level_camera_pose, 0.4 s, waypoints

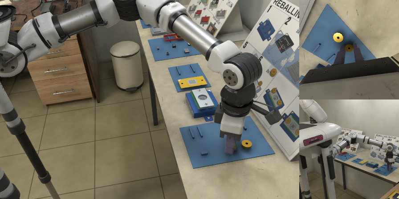R 161 552 496, -1 100 0, -38 0 -93, 26. Base. Camera 574, -6 61 79, 100 9 0
R540638374499600500462500407026 B500500500

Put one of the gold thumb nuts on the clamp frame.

R540636374499600500462499407014
